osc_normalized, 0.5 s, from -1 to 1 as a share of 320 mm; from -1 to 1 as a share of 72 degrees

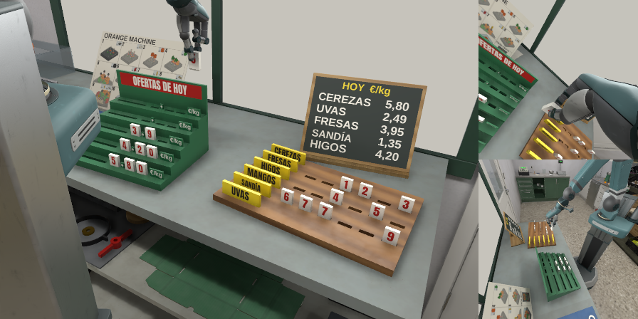R 451 -224 345, -2 1 -100, 86 -52 -2, 0, tips 15 37 125, 16 57 126, 7 44 67. Base. Camera -441 -326 567, 87 -1 -49, 0 -100 2

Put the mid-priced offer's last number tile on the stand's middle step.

[0.117, 0.244, -0.307, 0.050, -0.049, 0.044, 1.00, 0.000, 0.000, 0.000, 0.000, 0.000, 0.000, 0.000, 0.000, 0.000, 0.000, 0.000, 0.000]
